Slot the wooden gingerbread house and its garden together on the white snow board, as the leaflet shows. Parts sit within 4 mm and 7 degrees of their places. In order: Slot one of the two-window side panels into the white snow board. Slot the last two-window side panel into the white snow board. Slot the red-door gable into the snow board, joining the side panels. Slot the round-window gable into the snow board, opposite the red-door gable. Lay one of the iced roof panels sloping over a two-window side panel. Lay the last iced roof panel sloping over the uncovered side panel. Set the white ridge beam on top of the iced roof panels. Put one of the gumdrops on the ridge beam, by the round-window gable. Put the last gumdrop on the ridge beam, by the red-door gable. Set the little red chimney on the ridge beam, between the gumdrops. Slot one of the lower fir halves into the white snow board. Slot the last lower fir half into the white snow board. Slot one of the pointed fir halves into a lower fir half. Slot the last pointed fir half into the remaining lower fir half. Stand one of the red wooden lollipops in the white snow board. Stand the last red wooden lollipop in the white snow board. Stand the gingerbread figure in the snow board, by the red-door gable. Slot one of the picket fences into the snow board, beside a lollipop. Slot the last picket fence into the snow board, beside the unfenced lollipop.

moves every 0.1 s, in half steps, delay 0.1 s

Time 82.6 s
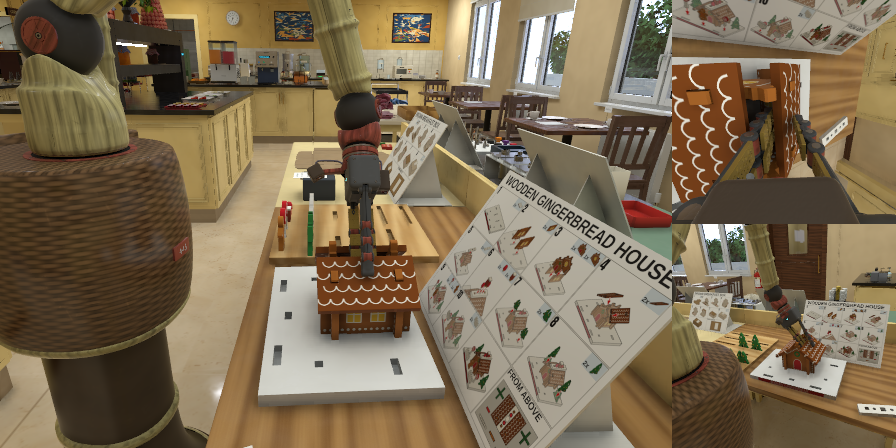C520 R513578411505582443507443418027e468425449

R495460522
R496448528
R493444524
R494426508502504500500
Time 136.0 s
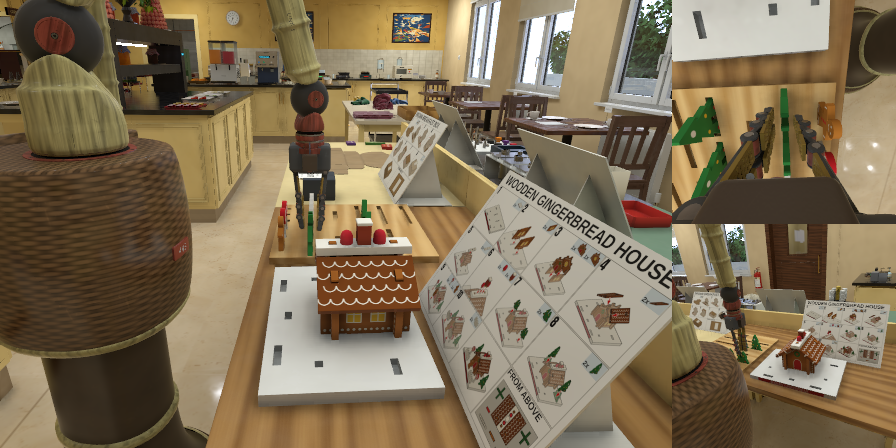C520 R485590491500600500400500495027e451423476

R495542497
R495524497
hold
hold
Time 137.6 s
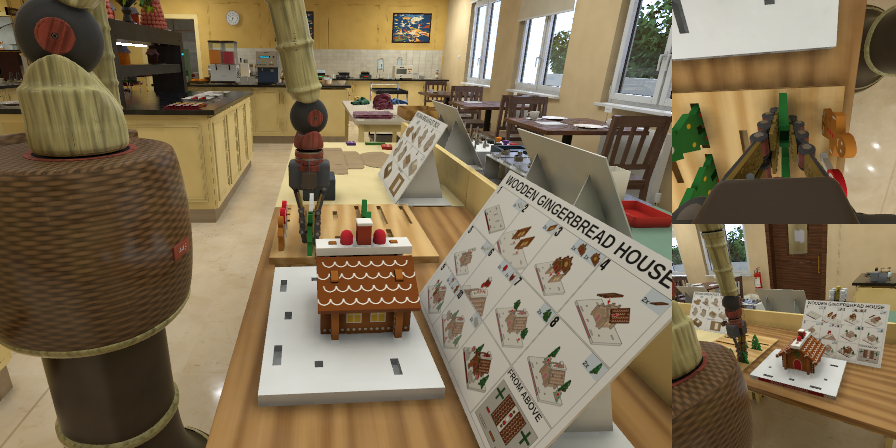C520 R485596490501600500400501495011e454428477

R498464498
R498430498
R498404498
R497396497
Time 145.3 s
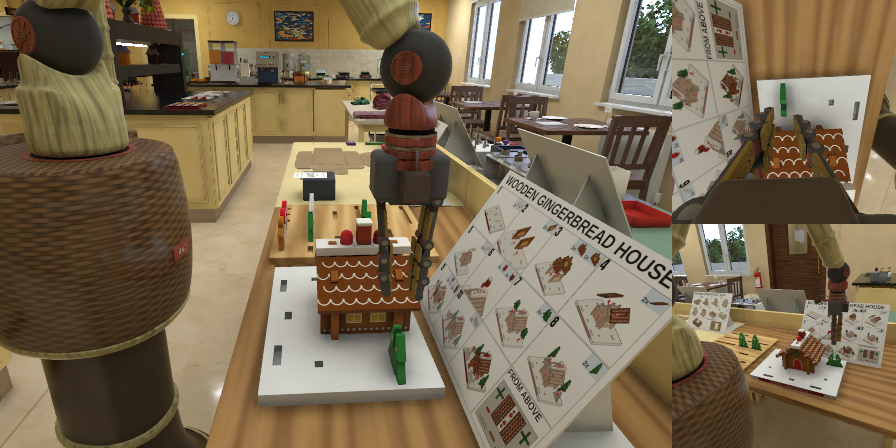C520 R523564385501600500400501493027e453418416

R477428573
R473446588
R469468597
R469484599
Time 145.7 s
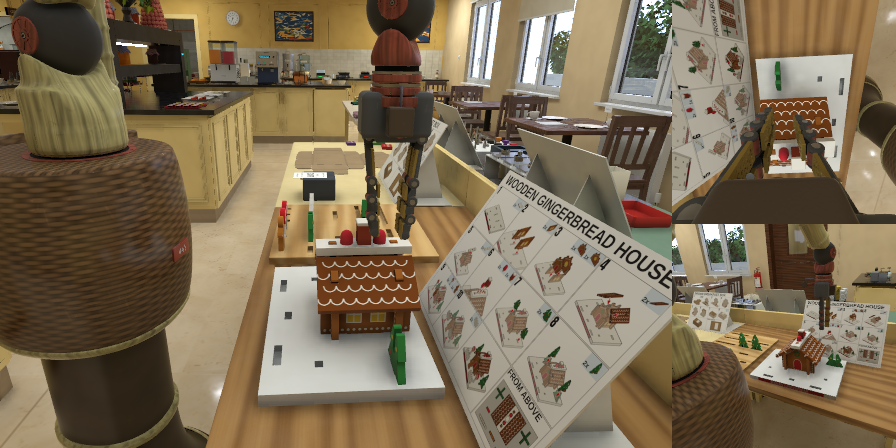C520 R518551401501600499400501493027e444407427

R468496602
R468500602
R466502602502502500500
R467502600
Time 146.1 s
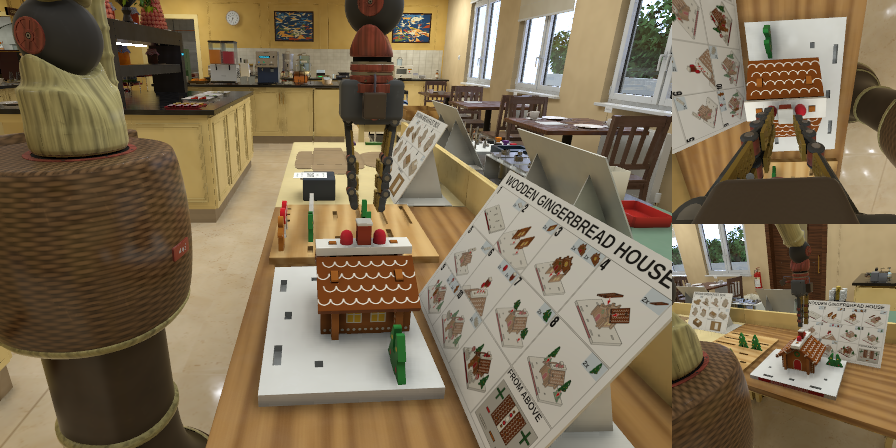C520 R511550424501600499400501493027e439403438

R465502600
R467502600
R467502600
R467502600
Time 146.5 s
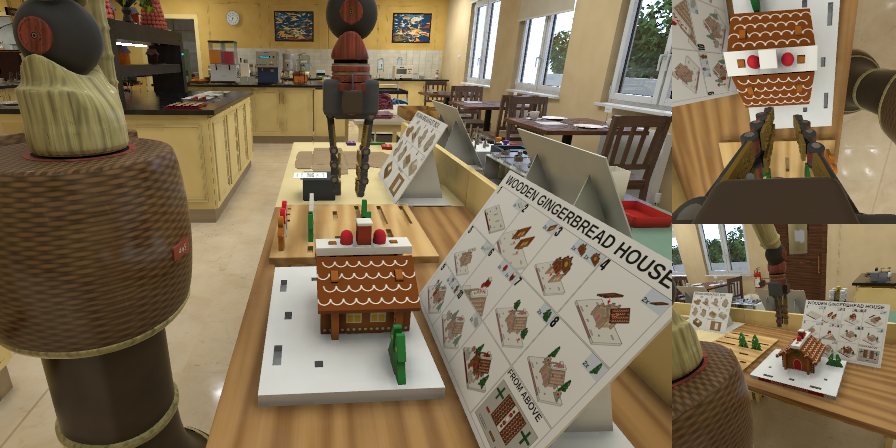C520 R504551446501600499400501494027e436401448

R467502600
R467502600502502502500
R467502598e500500545
R467502600502500500500
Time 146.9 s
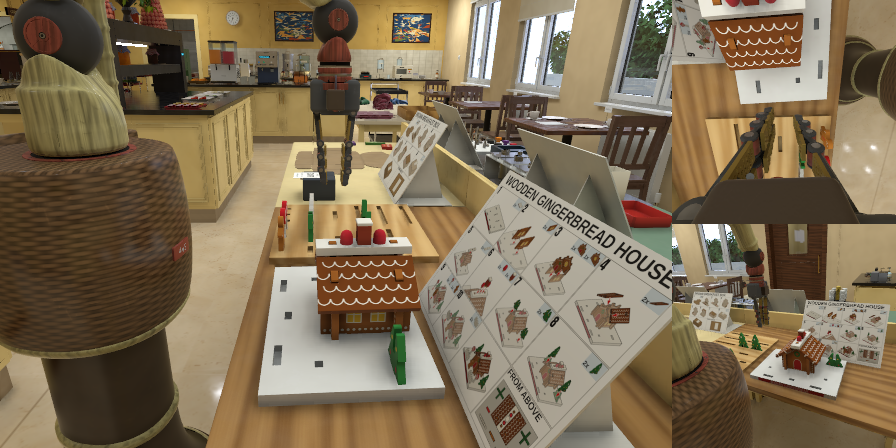C520 R498552468501600499400501494027e433400458

R467502600502500500500
R467504600
R469508597
R468516595
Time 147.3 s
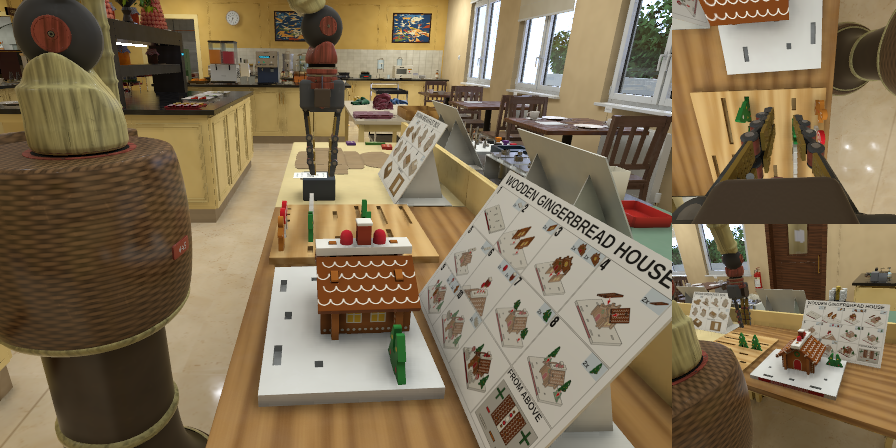C520 R491553490501600499400501495027e431401468

R472534584
R476550573502502500500
R481568553
R488578536
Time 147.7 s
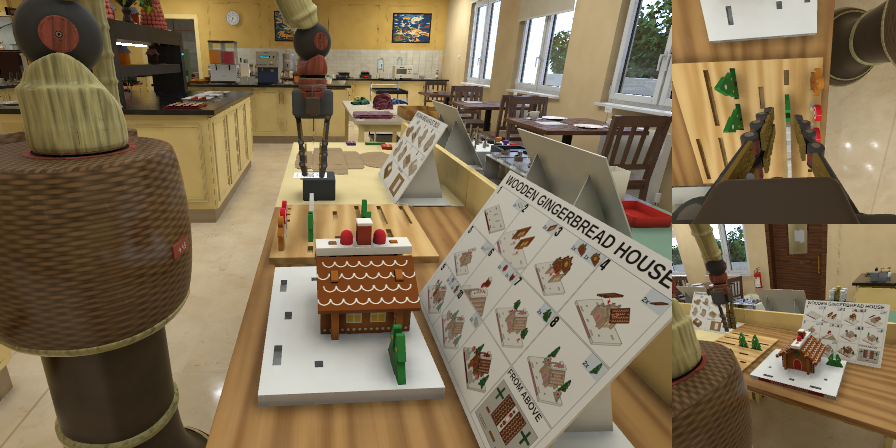C520 R485562508501600499400501495027e435408479

R492578518
R495566507
R496538501
hold
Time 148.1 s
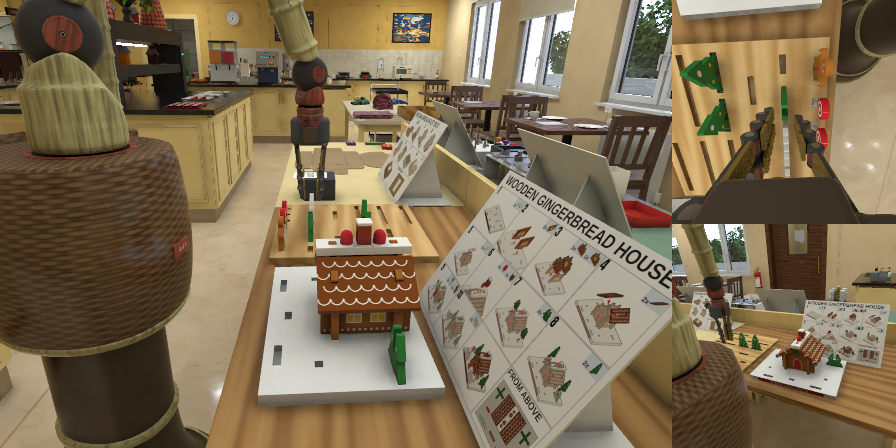C520 R484578512500600499400500495027e442417485

hold
hold
R500498498
hold
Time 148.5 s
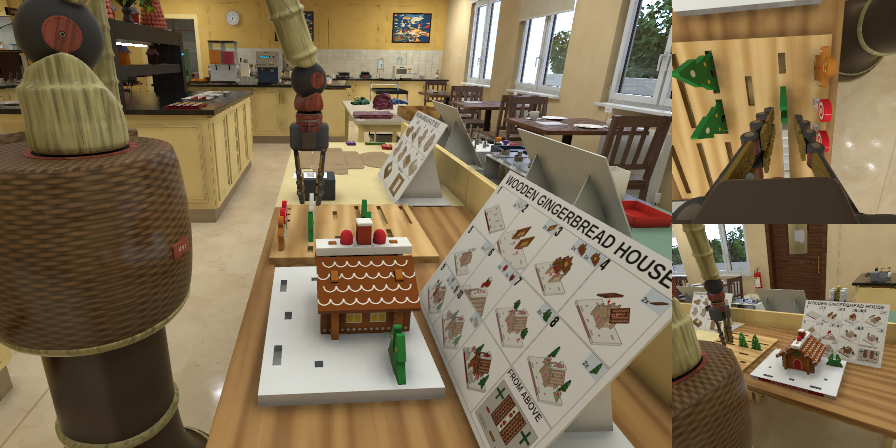C520 R484578512501600500400501495027e442417485

R499498496
R501498494
hold
hold
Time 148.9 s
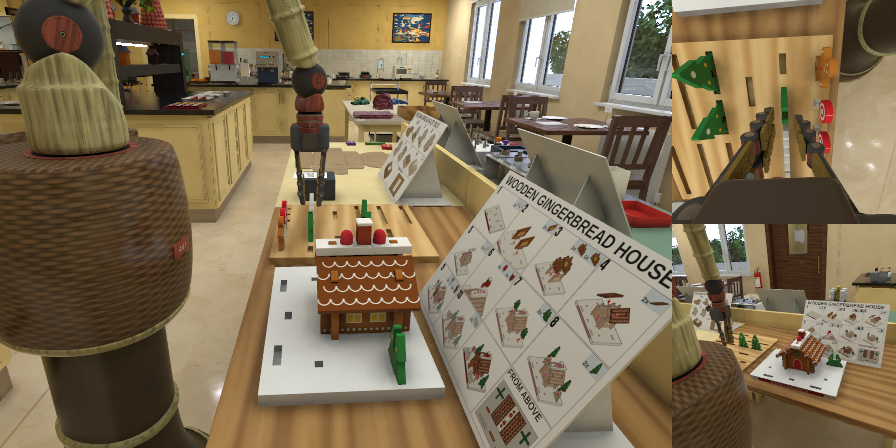C520 R485579511501600500400501495027e442417485

hold
R496520501
R496542499
R498554498
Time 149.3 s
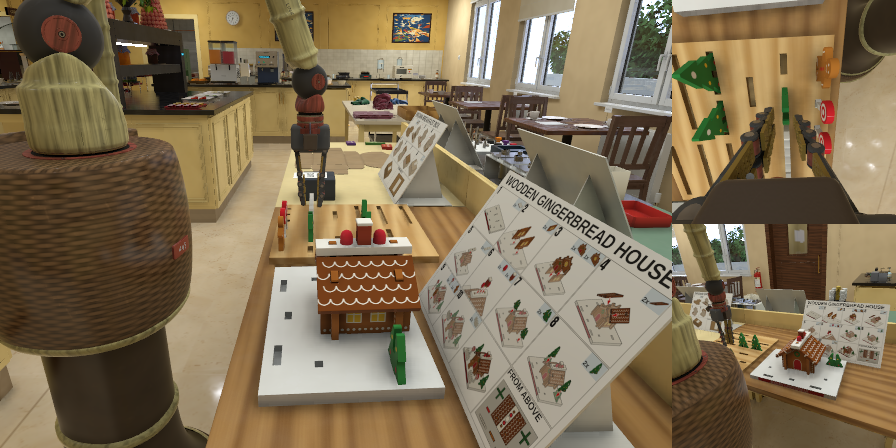C520 R484582512501600500400501495027e445420487

R498552498502500500500
R496550499
R495544497502500500500
R498526498
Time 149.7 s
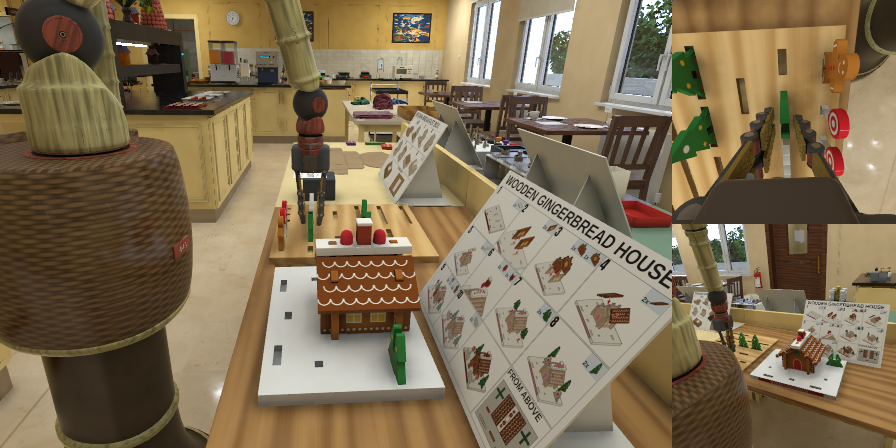C520 R484594512500600500400500495027e450429490

hold
R498496498
R497496497500500500473
hold
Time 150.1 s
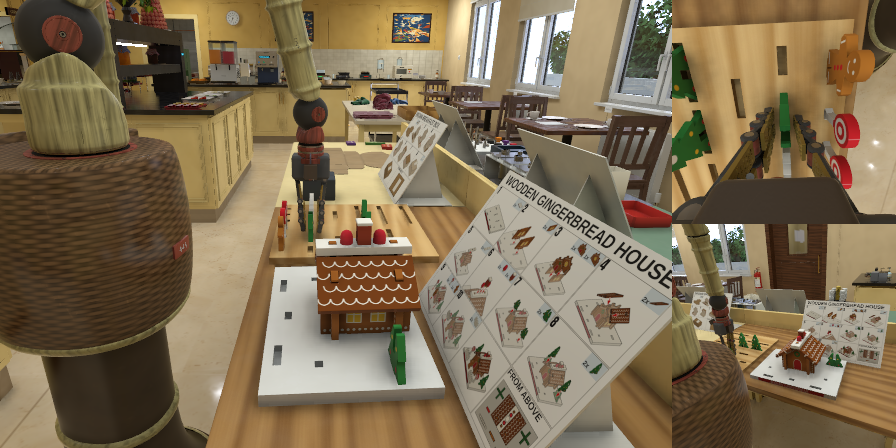C520 R484597512500600500400500495027e451430490

hold
hold
hold
hold
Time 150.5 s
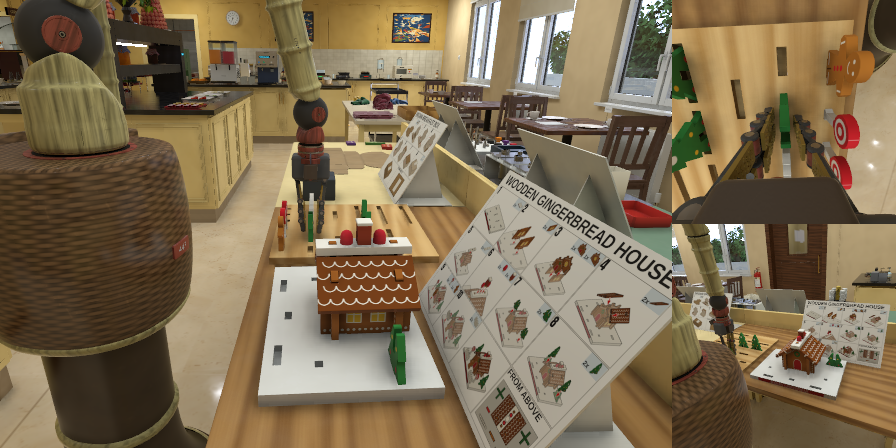C520 R484597512500600500400500495021e451430490

hold
hold
hold
hold
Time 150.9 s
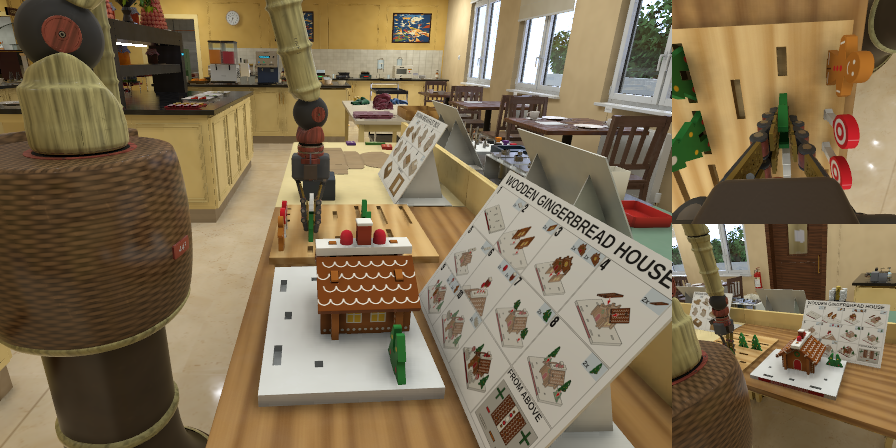C520 R484597511500600500400500495011e451430490

hold
hold
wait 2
R496494499
hold
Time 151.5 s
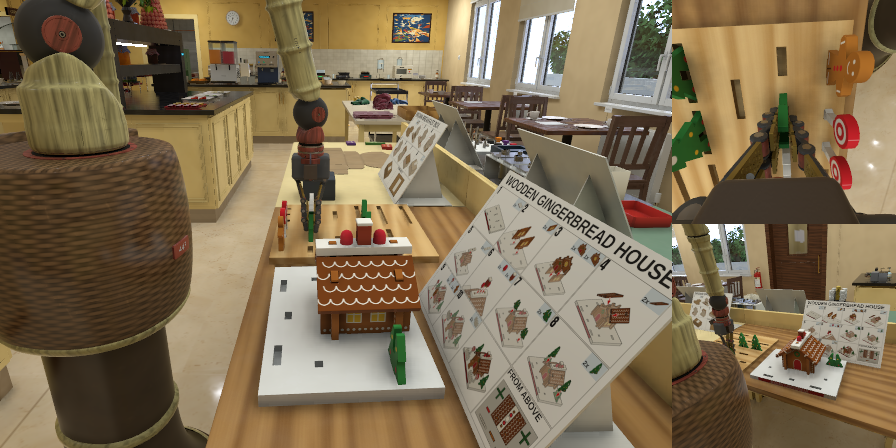C520 R484597512500600500400500495011e451430490

R496496499
hold
hold
R497462497
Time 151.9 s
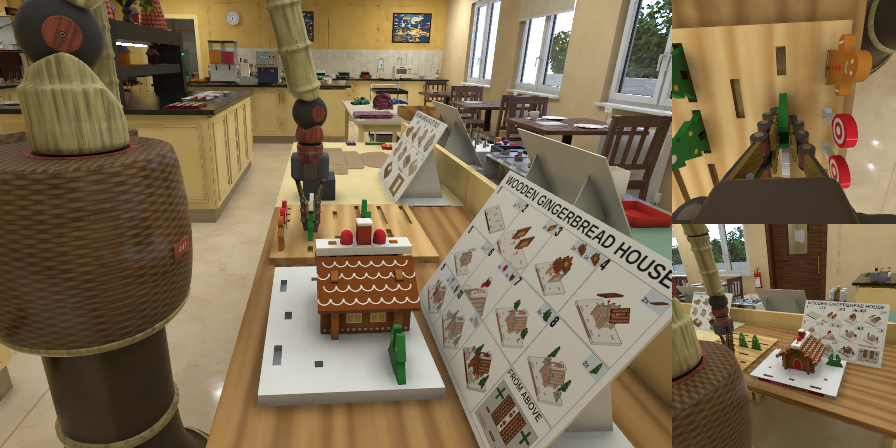C520 R484597512500600500400500495011e450430490

R502430491
R516418470
R530428442500498500500
R548452422
